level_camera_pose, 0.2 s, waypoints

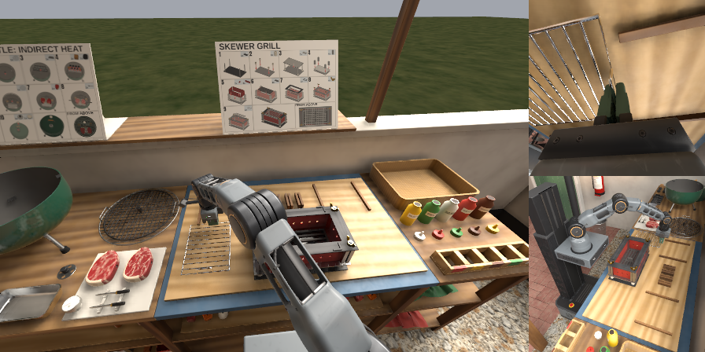R -202 664 527, -1 100 1, -11 -1 99, 4. Base. Camera 718, 0 63 77, 100 0 0
R450666382499600501489499599004 B500500500

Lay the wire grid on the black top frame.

R450653381500600500488500599000
